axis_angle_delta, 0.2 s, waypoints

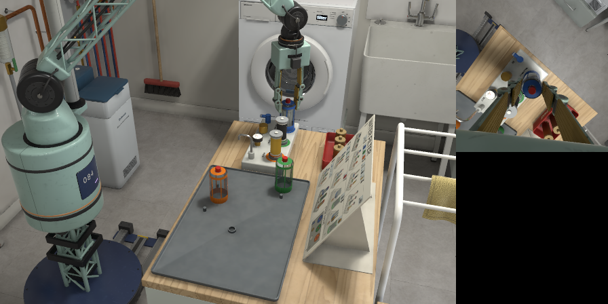R 761 427 149, 0 1 -100, 84 54 1, 57. Base. Camera 1035 -1215 1035, -25 79 -55, 96 29 -2

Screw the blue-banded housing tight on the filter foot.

rotation: 0.00 0.00 -1.00 16.8; gripper: 4.8
base: 0.0 0.0 0.0
